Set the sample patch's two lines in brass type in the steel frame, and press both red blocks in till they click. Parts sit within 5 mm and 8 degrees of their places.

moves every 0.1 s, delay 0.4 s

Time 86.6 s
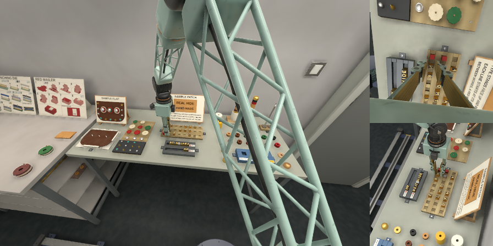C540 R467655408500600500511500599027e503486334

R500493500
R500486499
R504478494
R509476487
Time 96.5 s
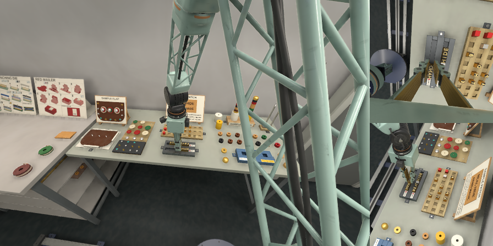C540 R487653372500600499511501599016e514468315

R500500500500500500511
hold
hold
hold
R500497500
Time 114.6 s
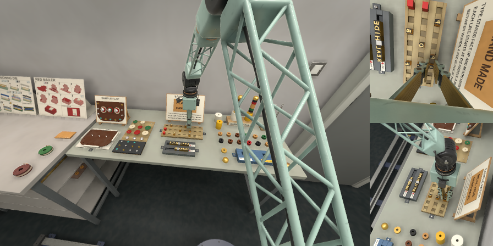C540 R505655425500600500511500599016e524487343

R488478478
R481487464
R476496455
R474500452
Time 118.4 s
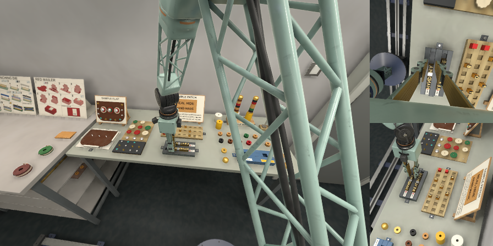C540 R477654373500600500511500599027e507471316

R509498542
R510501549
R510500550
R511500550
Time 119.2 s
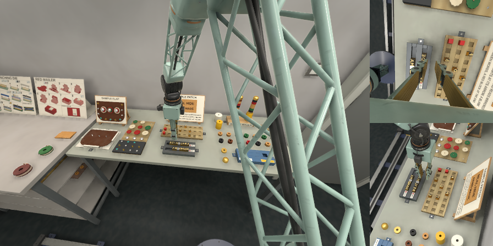C540 R482648394500600498511502599027e512475324

R502506514
R501505504
R501503501
hold
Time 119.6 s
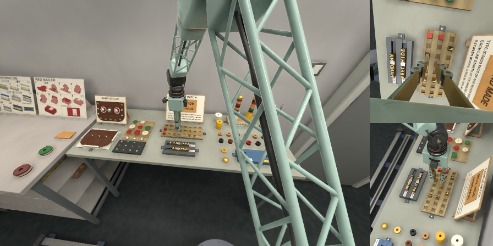C540 R486649413500600498511502599027e514482334

hold
hold
R499507499
R499513500
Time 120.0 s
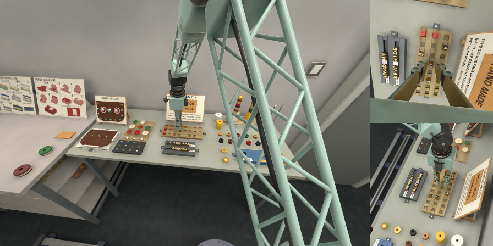C540 R487651417500600499511501599027e515484337

R500514500
R501508500
R500503500
hold
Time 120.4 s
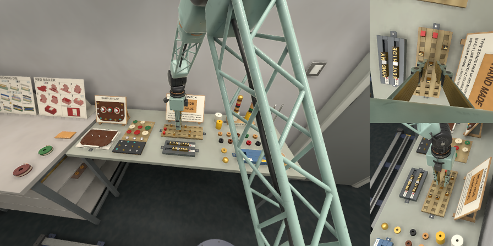C540 R486651417500600500511500599027e514484337

hold
R500499500501500500487
hold
hold
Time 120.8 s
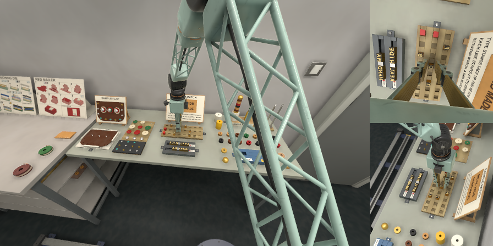C540 R487655416500600499511501599027e514486339

hold
R500501500
hold
R500497500
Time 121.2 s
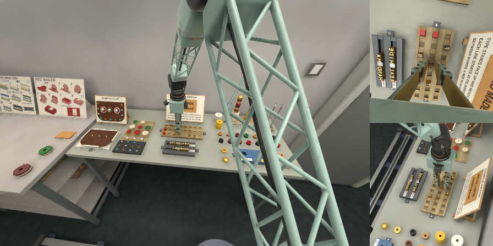C540 R486655416500600500511500599022e514486339

R500491500
R499482496
R497476489
R493478477
R489487464
R486496455
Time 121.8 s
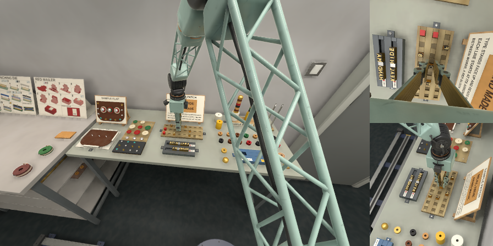C540 R486654416500600500511500599016e514485338

R485499451
R485499451
R485500451498500500500
R486500453
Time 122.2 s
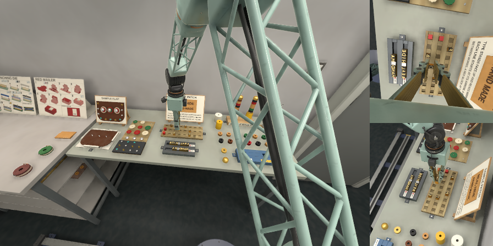C540 R484646408500600501511499599016e514478329

R487502456
R490503466
R494505480
R498505493
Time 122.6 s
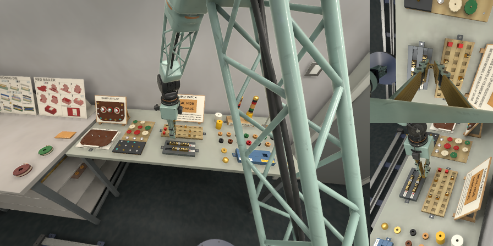C540 R478646388500600502511498599016e510471318

R499503498
R500501500
hold
hold
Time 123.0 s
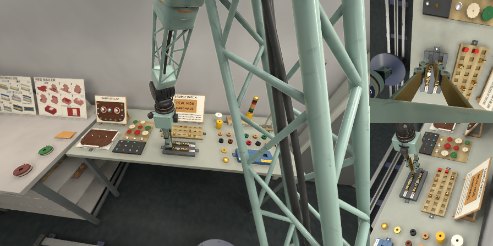C540 R473647374500600502511498599016e508468311

R499506500
R499511500
R499515500
R500513499
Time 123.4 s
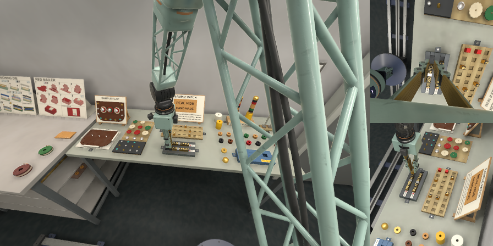C540 R473648373500600500511500599016e507468311

R501510500
R502506500500500500497
R502502500
R502501499
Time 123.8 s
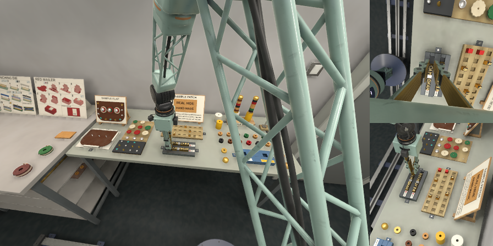C540 R473651374500600500511500599016e506470314

hold
hold
hold
hold
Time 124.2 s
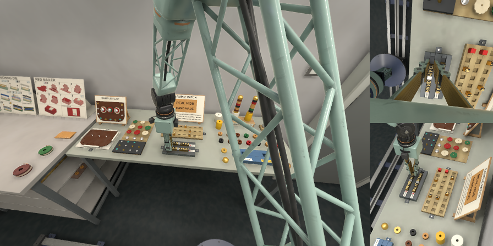C540 R474654373500600500511500599016e505472316

hold
R500501500500500500511
hold
hold
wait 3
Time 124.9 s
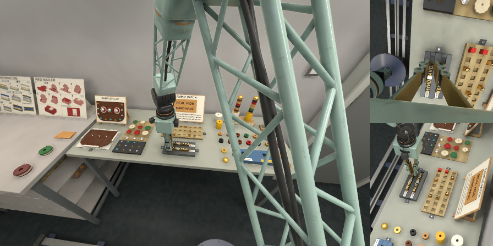C540 R474654373500600500511500599016e505472316

R500496500
R500491500
R503486503
R507485508
R515488517
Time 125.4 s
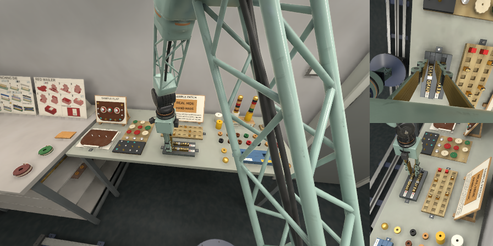C540 R474654373500600500511500599027e505472316

R524494526
R530500532
R533501534
R533500535
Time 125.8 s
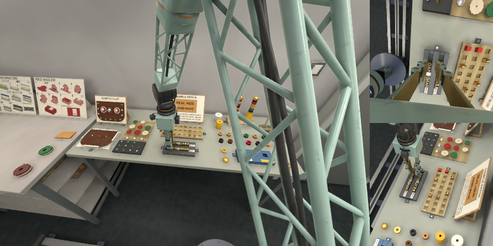C540 R476649375500600500511500599027e508470314

R533500536
R531501533
R530502532
R523503525
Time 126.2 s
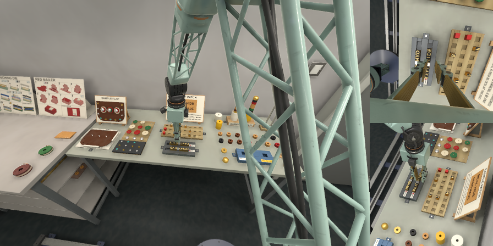C540 R488648388499600499511501599027e515471319

R513506514
R505506505
R501504501
R500502500
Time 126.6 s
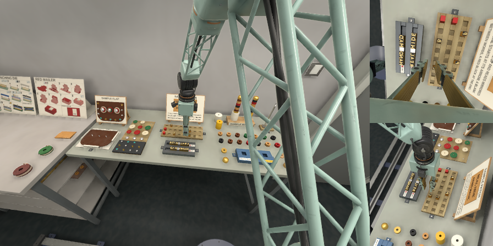C540 R501648402499600499511501599027e522475327

hold
hold
hold
R500506500
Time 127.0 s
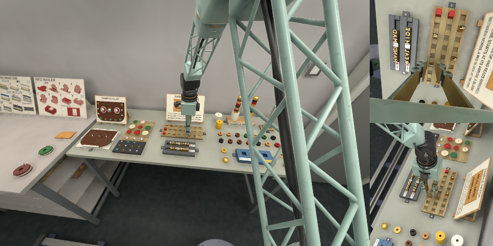C540 R503650404500600499511501599027e524477330

R500512500
R500513500
R500509500
hold
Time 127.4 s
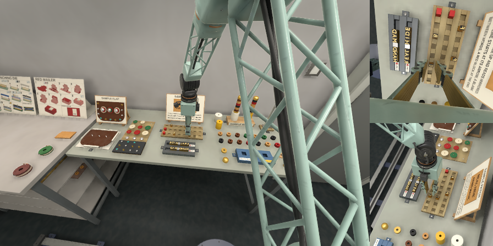C540 R503651404500600500511500599027e523477330

hold
hold
R500500500500500500487
hold
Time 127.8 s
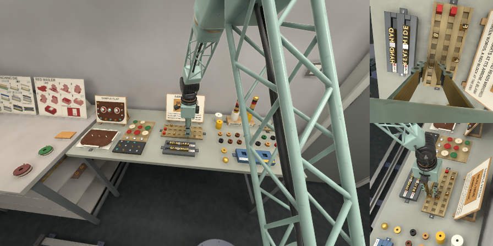C540 R503655404500600500511500599027e523479333

hold
hold
R500497500
R500490500
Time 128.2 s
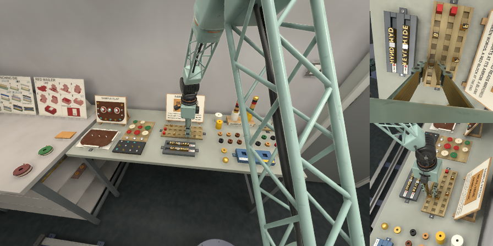C540 R503655404500600500511500599021e523479333

R497482497
R492475493
R482478485
R472487475
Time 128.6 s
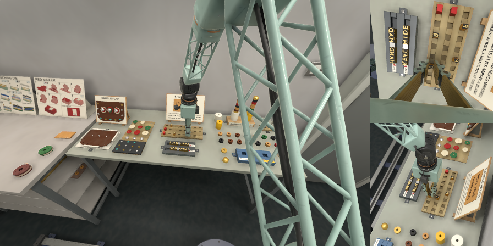C540 R503655404500600500511500599016e523479333

R465497467
R463499465
R463499466
R462500466
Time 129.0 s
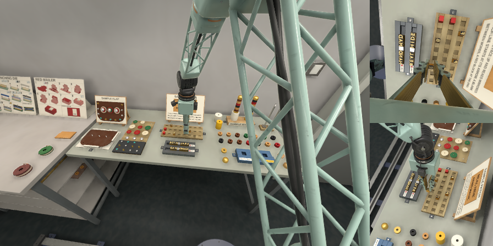C540 R498646400500600500511500599016e522474326

R464501466
R466502469
R474503476
R485505486
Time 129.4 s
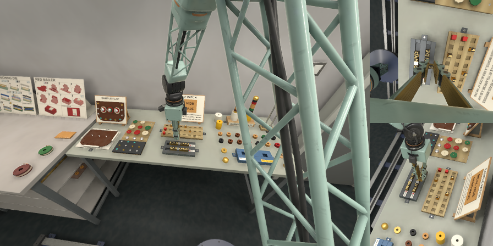C540 R483646386501600501511499599016e514470318

R494505495
R499504499
hold
hold
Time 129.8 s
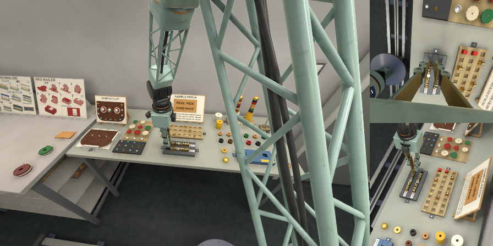C540 R471646374501600501511499599016e506469311

hold
hold
R500506500
R500511500
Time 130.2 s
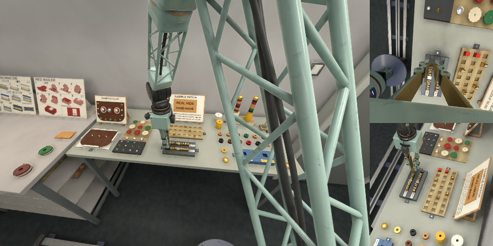C540 R470648374500600500511500599016e505469312

R500514500
R500512500
R501509500
R502507500500500500497
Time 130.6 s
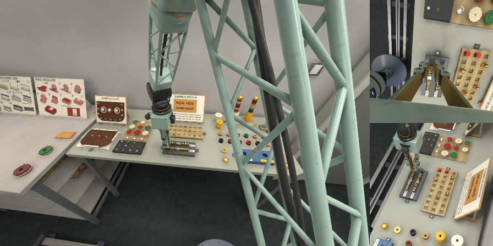C540 R470649374500600500511500599016e505470312

R502503500
hold
hold
hold
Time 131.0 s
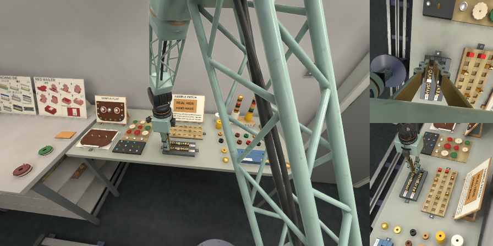C540 R470654374500600500511500599016e503472315

hold
hold
R500500500500500500511
hold
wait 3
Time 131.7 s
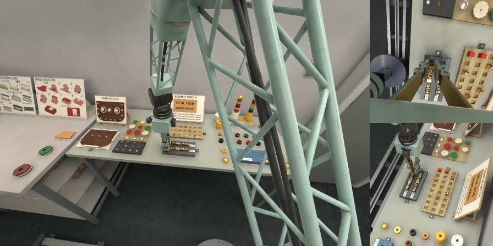C540 R470654374500600500511500599016e503472316

hold
R500497500
R500491500
R499486504
R497485511
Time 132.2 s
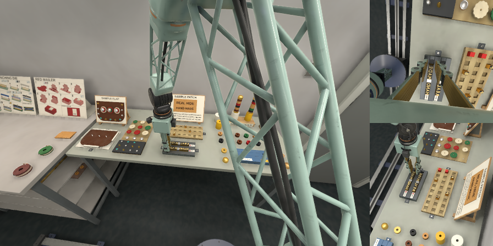C540 R470654374500600500511500599027e503472316

R494489524
R491494539
R489500548
R488501552
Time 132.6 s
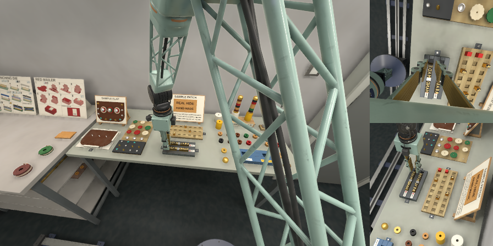C540 R470650375500600500511500599027e504471314

R487501552
R487501552
R488502550
R489502548
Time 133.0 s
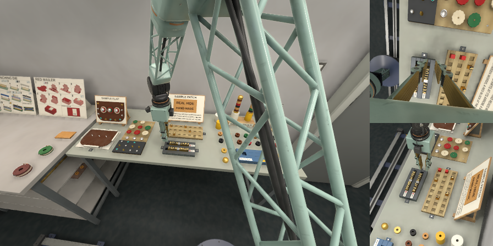C540 R466648390500600499511501599027e504475320

R492504537
R495507522
R498506508
R499504503
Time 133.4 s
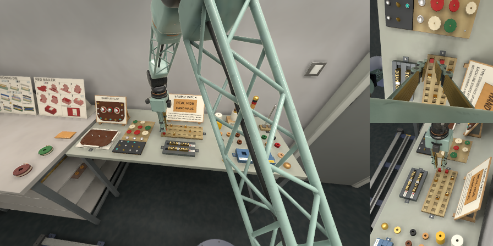C540 R462648411501600498511502599027e501485332

hold
hold
hold
R500506499
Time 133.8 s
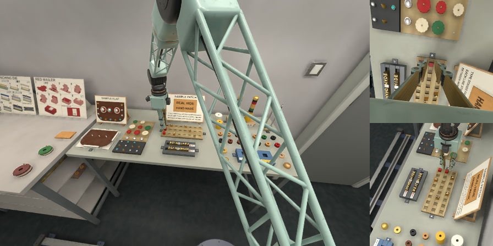C540 R460650419500600498511502599027e499491338

R500513499
R500514500
R500509500
hold
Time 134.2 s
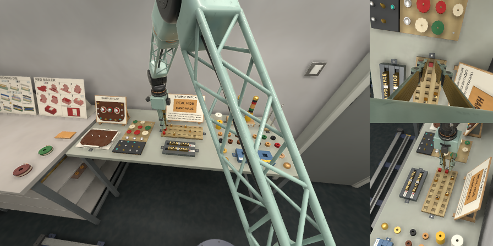C540 R460651420500600500511500599027e499491338

R500501500
hold
R500500500500500500486
hold
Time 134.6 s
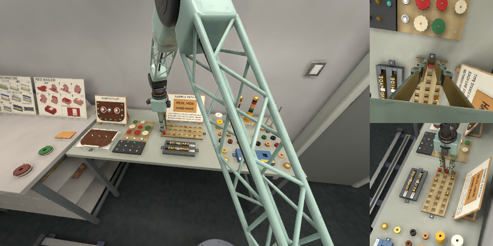C540 R460655419500600500511500599027e498493340

hold
hold
R500497500
R500490500
R501482496
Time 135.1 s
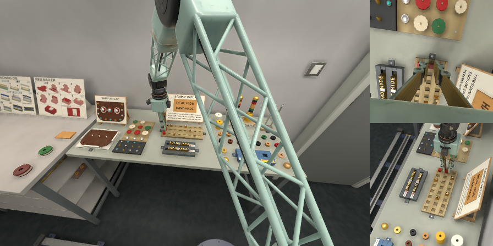C540 R460655419500600500511500599015e498493340

R503476489
R506478476
R509486462
R511496452
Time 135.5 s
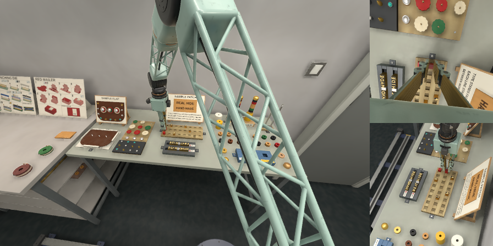C540 R460653419500600500511500599015e499492339

R512500449
R512500450
R512501453
R509503464
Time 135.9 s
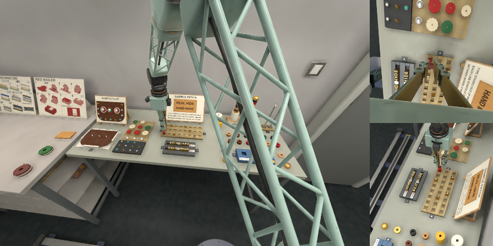C540 R462646408500600501511500599015e502483331

R505505479
R502505492
R501504498
hold
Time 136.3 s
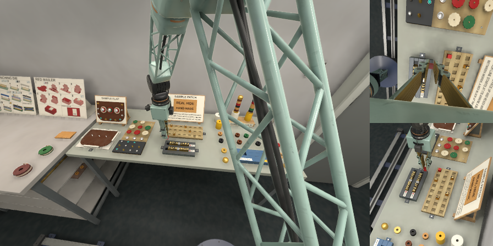C540 R467646388500600501511499599015e504474319

hold
R500500501500500500500
hold
hold
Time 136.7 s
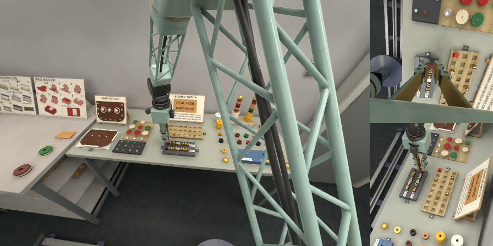C540 R468648384500600500511500599015e505473317

R500505500
R499510500
R499513500
R500512500500500500492
R501509500500500500492
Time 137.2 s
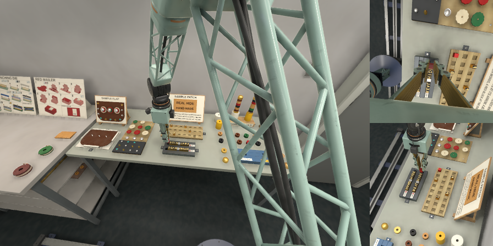C540 R468648384500600500511500599015e504473318

R500507500500500500492
hold
hold
hold
